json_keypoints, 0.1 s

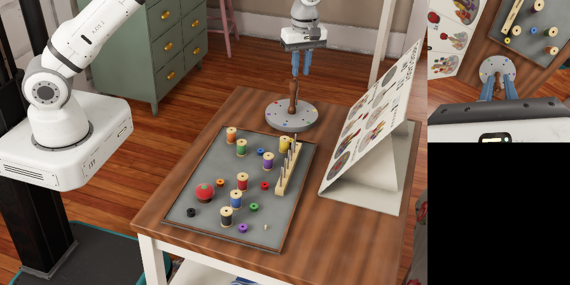R 628 336 978, 0 0 -100, -84 -54 0, 19. Base. Camera 841 -811 1595, -31 74 -60, 93 36 -3
{"arm": {"points": [628.2, 336.5, 1098.2, 644.2, 347.0, 978.1, 611.2, 325.6, 978.3]}, "base": [0.0, 0.0, 0.000]}

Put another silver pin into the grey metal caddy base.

{"arm": {"points": [639.4, 285.3, 1080.1, 655.3, 295.6, 960.0, 622.3, 274.2, 960.2]}, "base": [-0.1, 0.0, 0.000]}
